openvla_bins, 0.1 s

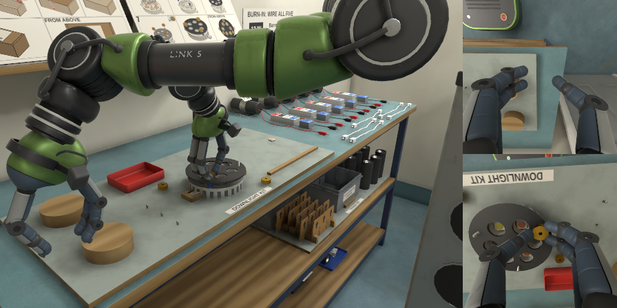R -48 39 822, -2 93 35, -62 27 -74, 15, tips 0 -18 145, 12 15 146, -12 14 146. L -229 114 496, 0 93 38, -71 26 -65, 36, tips 0 27 145, 12 -26 147, -12 -26 146. Base. Camera 425, 0 -93 -38

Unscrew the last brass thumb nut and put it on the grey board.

128 128 128 129 86 110 1 128 128 128 128 128 128 128 128 128 128 128 128 128 128 128 73 128 128 128 128 128 128 128 128 128 128 128 128
